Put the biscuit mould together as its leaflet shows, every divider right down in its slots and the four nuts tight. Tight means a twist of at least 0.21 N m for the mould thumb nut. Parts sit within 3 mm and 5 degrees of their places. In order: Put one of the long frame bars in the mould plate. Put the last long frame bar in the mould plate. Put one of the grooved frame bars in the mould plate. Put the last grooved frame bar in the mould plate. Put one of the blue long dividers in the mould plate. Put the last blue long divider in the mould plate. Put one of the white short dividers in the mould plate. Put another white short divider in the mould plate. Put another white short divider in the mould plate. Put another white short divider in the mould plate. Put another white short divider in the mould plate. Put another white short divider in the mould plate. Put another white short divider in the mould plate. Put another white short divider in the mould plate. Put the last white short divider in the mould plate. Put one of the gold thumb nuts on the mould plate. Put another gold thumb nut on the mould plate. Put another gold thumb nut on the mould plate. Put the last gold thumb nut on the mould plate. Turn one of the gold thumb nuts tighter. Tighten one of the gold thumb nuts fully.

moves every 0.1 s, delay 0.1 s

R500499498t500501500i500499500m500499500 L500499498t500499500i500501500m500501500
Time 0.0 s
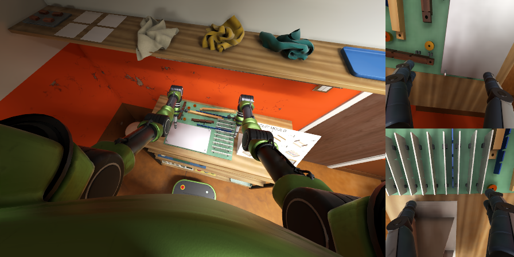C563 R581714361500600500517500598126t500425646i512574647m488574647e570628298 L472714380500600500483500402126t500575645i512426647m488426647e461628317

R498500504504499499500t500509500i500491500m500491500 L506498503503502499500t500491500i500509500m500509500
R495502512511499498500t500512500i500488500m500488500 L515497512508504498500t500488500i500512500m500512500
R490502512518497497500t500511499i500489499m500489499 L525494516512508497500t500489500i500511500m500511500
R484499504522496497500t500510499i500490499m500490499 L533490515513511496500t500489500i500511500m500511500
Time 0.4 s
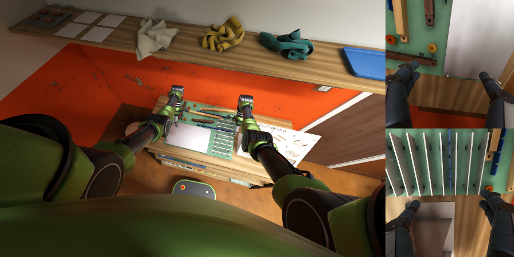C563 R580714363501600505517495598111t500435646i512563647m488563647e569629297 L474714382501600504480504402112t500565646i512436647m488436647e462628317

R480495490523496497500t500511500i500489500m500489500 L539486511512514496500t500489500i500511500m500511500
R478489472523496497500t500512500i500488500m500488500 L547481506513519495500t500489500i500511500m500511500
R478484455523497497500t500512500i500488500m500488500 L556477502513524495500t500489500i500511500m500511500
R482481441521497497500t500512500i500488500m500488500 L563473496514529494500t500489500i500511500m500511500
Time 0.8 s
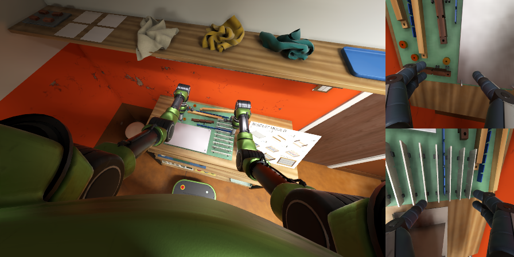C563 R574713361504596529512471595084t500449645i512550647m488550647e564642279 L487710386507598516466518408086t500552646i512449647m488449647e465630313

R485479433518498498500t500512500i500488500m500488500 L568469490514533495500t500489500i500511500m500511500
R489479427514499499500t500512500i500488500m500488500 L570465482515537495500t500489500i500511500m500511500
R492480424510500499500t500512500i500488500m500488500 L570462476515540495500t500489500i500512500m500512500
R494482421507501499500t500512500i500488500m500488500 L568460467514544496500t500488500i500512500m500512500
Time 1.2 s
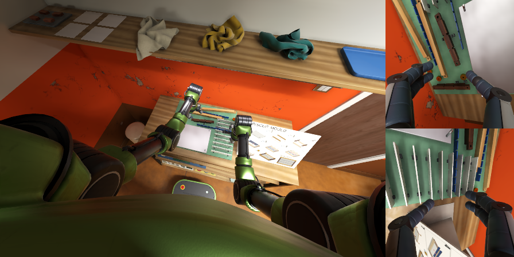C563 R570707342505589546509454588055t500463646i512536647m488536647e560653249 L508700384520594526438533429059t500539646i512462647m488462647e472635305

R495483420505502499500t500503500i500498500m500498500 L564458460514547498500t500488500i500512500m500512500
R495485419t500511497i500491498m500491498 L556456452514549500500t500496499i500503499m500503499
R495486419501502500500t500503500i500498500m500498500 L548456447513550503500t500487496i500510497m500510497
R495488419499502500500t500511497i500491498m500491498 L537456444513550505500t500497499i500502499m500502499
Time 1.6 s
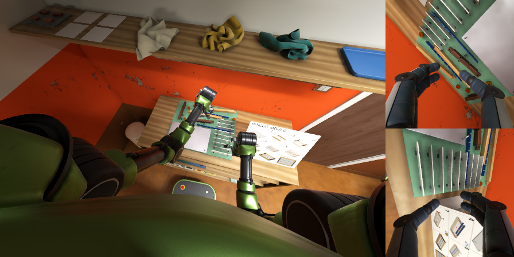C563 R569702318506586551510449585035t500474644i512526646m488526646e557654223 L528688373535590526414542472037t500527645i512473646m488473646e475641294

R494489421497502500500t500500501i500499501m500499501 L528457442512549508500t500489497i500509498m500509498
R494490423496502501500t500505499i500496499m500496499 L516458443511548510500t500501502i500500502m500500502
R493490426495502501500t500512497i500490498m500490498 L508459444511546512500t500496500i500503500m500503500
R492491429495502501500t500497501i500501501m500501501 L499460449511543514500t500489497i500509498m500509498
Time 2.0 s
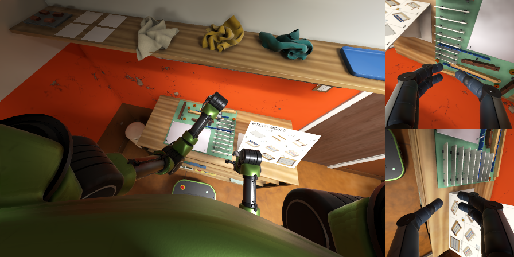C563 R567699295507587549512451586025t500479644i512522646m488522646e553648200 L537674356539590518409535524024t500520644i512479646m488479646e476646283

R491492433494502501500 L493460453511540515500t500503501i500499501m500499501
R491493437494502501500 L489461459510536516500
R492494442493502501500 L486463463510533516500
R492494449493502501500 L485466469509529515500
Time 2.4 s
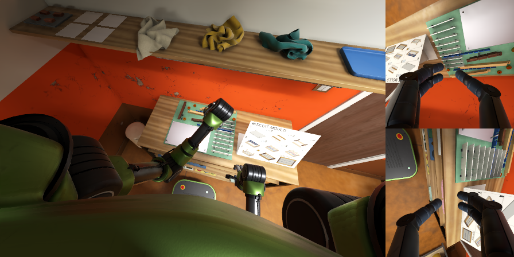C563 R565696275507590543515456589030t500476645i512523647m488523647e549639183 L535662342531594513424516563024t500521645i512479647m488479647e474649275

R493495456494501501500 L486470474508524513500i500499500m500499500
R495497469 L489479483506517509500
hold
hold
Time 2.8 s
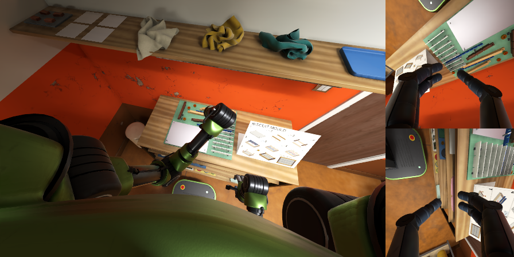C563 R563695262506592538516461591031t500475645i512523647m488523647e546631173 L531654335522596515441501581028t500523645i512478647m488478647e473650271

L499498499500501501500
hold
hold
hold
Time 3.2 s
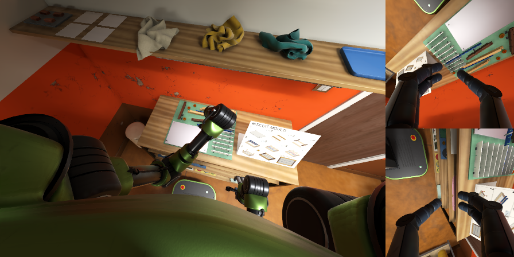C563 R563695261506592538516462591031t500475645i512523647m488523647e545630171 L531653334521597515442500582028t500523645i512478647m488478647e473650270

L499500499
hold
R498499499 L498500498
hold
hold
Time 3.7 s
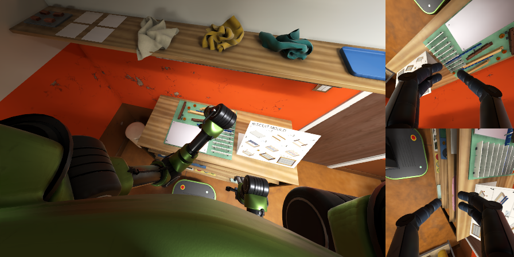C563 R563695261506592538516462591031t500475645i512523647m488523647e546630171 L531653334521597515442500582028t500523645i512478647m488478647e473650270

R499500499
hold
hold
B503503497
B511512488
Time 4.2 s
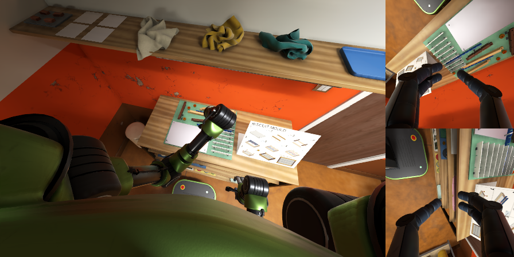C563 R563695260506592538516462591031t500475645i512523647m488523647e546630171 L531653334521597515442500582028t500523645i512478647m488478647e473650270

B520522477
R497499503499500499500 B524526473
B519521479
hold
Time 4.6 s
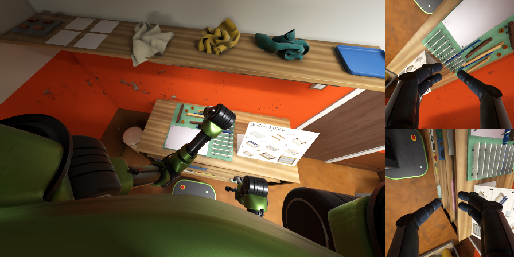C563 R563695261506592538516462591031t500475645i512523647m488523647e548630171 L530653334521597515442500582028t500523645i512478647m488478647e473650269

hold
hold
hold
hold
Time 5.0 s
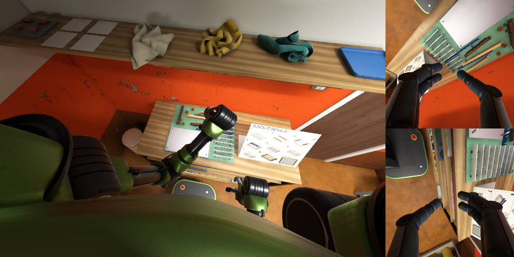C563 R563695260507593537516462591031t500475645i512524647m488524647e546629171 L531653333521597515442500582028t500523645i512478647m488478647e473650270

hold
hold
hold
R499500500
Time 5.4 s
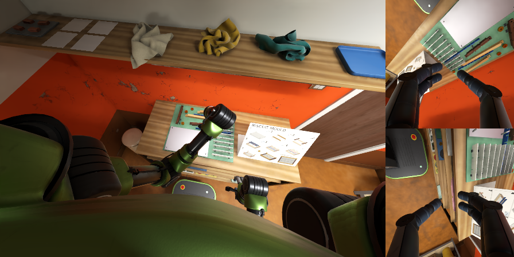C563 R563695260507593537516462591031t500475645i512524647m488524647e547630171 L531653334521597515442500582028t500523645i512478647m488478647e473650270

hold
hold
hold
hold
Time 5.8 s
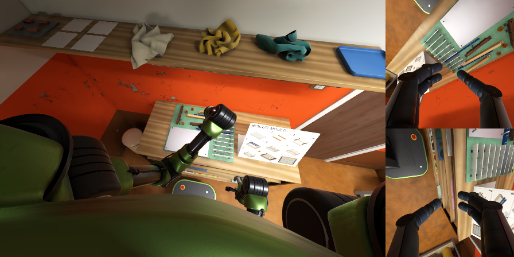C563 R563695261507593537516462591031t500475645i512524647m488524647e546630172 L531653334521597515442500582028t500523645i512478647m488478647e473650271

hold
hold
R499503500e500503500 L499503500e500503500
R499507499e500508500 L499507499e500508500
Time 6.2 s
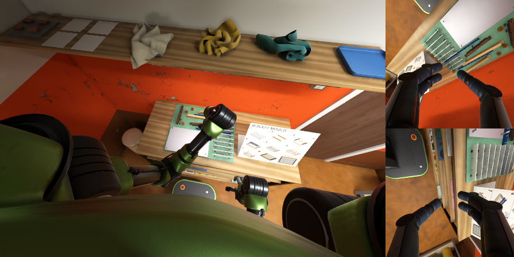C563 R563695260507593537516462591031t500475645i512524647m488524647e547630171 L531653334521597515442500582028t500523645i512478647m488478647e473650270

R500513499e500514500 L500513499e500514500
R500519499e500520500 L499519499e500520500
R499525500e500525500 L499525499e500525500
R499531500e500528500 L499531500e499529499
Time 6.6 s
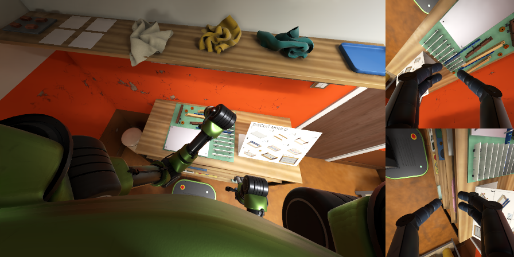C563 R563695260507593537516462591031t500475645i512524647m488524647e547629171 L531653334521597515442500582028t500523645i512478647m488478647e473649270

R499535500e500530500 L499534500e498531498
R499535499e500530500 L499534500e498531498
R499532499e500530500 L499532499e499530499
R499530500e500530500 L499531499e499530499
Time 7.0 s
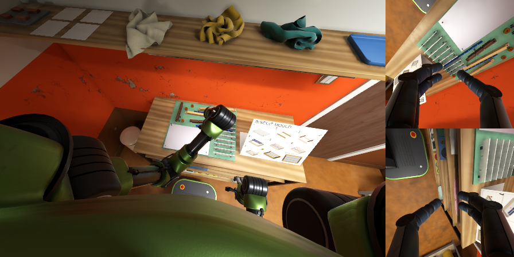C563 R563697260507593537516462591031t500475645i512524647m488524647e547629171 L531655334521597515442500582028t500523645i512478647m488478647e472649270

R499529500e500530500 L500530499e500530500
R500530500e500530500 L500530500e500530500
R500529500e500530500 L499529500e500530500
R500530500e500530500 L499529500e500530500
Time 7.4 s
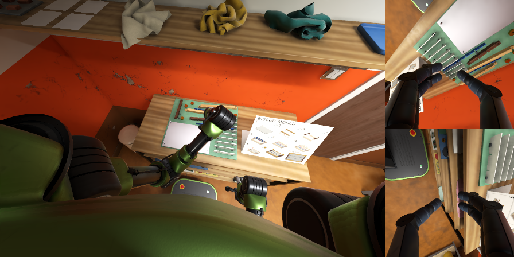C563 R563697260507593537516462591031t500475645i512524647m488524647e547629171 L531655334521597515442500582028t500523645i512478647m488478647e472649270

R499528500e500530500 L499528499e500530500
R499529499e500530500 L499530499e500530500
R499528499e500530500 L499529499e501530500
R499530499e500530500 L499530500e500530500
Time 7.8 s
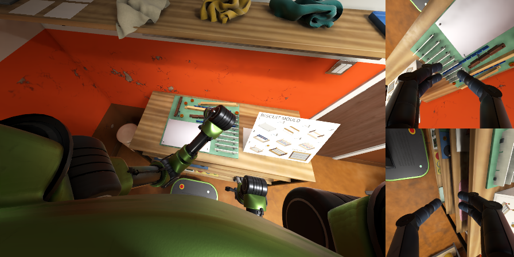C563 R563697260507593537516462591031t500475645i512524647m488524647e547629171 L531655334521597515442500582028t500523645i512478647m488478647e472649270

R499530500e500530500 L499530500e500530500
R499529500e500530500 L499528500e501529500
R500529500e500530500 L500528499e500529500
R500528499e499529500 L500528499e500529500
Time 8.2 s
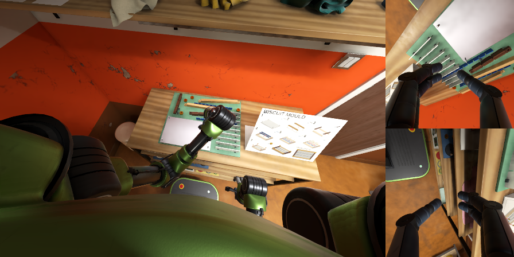C563 R563697260507593537516462591031t500475645i512524647m488524647e547629171 L531655334521597515442500582028t500523645i512478647m488478647e472649270

R500528499e499529500 L500528499e500529500
R499529499e500529500 L499529500e500529500
R499529500e500529500 L499529500e500529500
R499529500e500529500 L499529500e500529500
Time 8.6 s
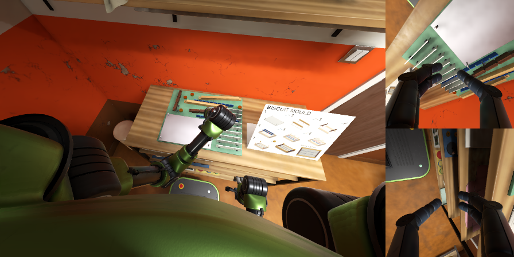C563 R563697260507593537516462591031t500475645i512524647m488524647e547629171 L531655334521597515442500582028t500523645i512478647m488478647e472649270

R499528500e500529500 L499528499e500529500
R500528500e500529500 L499528499e500529500
R500526500e500529500 L499526499e501529501
R500522499e500528499 L499522500e503528502
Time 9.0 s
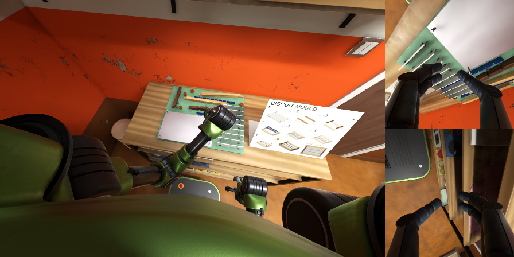C563 R563697260507593537516462591031t500475645i512524647m488524647e547629171 L531655334521597515442500582028t500523645i512478647m488478647e472649270

R499516499e500522499 L500516500e503522502
R499510499 L500510500
hold
hold
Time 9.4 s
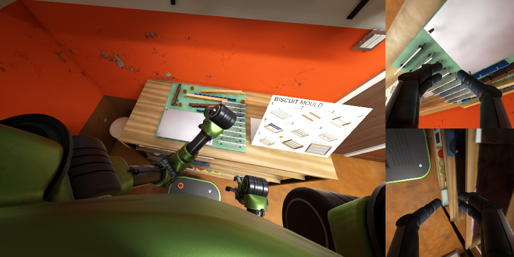C563 R563695260507593537516462591031t500475645i512524647m488524647e547629171 L531653334521597515442500582028t500523645i512478647m488478647e473650270

L499501499
hold
hold
L502500510500502500500
L506501523500505500500
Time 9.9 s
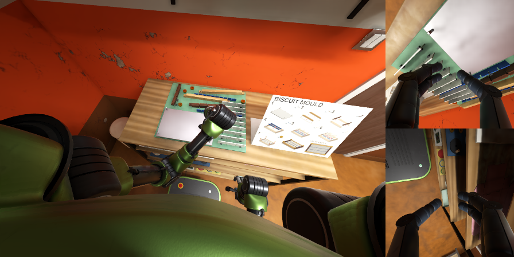C563 R563695260507593537516462591031t500475645i512524647m488524647e547630171 L531653334521597515442500582028t500523645i512478647m488478647e473650270

L512502543500510500500
L516503560500514500500
L520503573500518500500
L521503580501519499500
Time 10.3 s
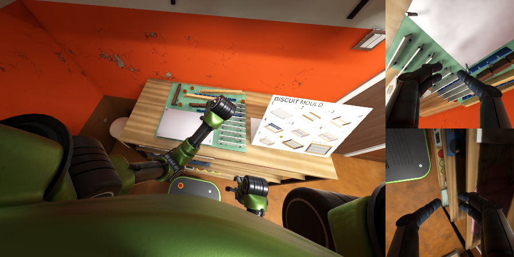C563 R563695260507593537516462591031t500475645i512524647m488524647e547630171 L535654347522597512451500587028t500523645i512478647m488478647e476648276

L522503584501520499500
L522503585501520499500
L523503585501520499500
L523503585501520499500
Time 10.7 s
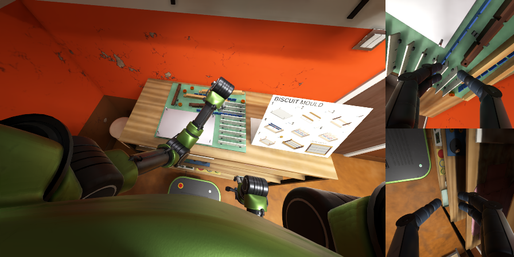C563 R563695260507593537516462591031t500475645i512524647m488524647e547630171 L542655371524597506470501596028t500523645i512478647m488478647e482641290

L523503585502520499500
L522503583502520499500
L520508576502518499500
L518513567501516498500
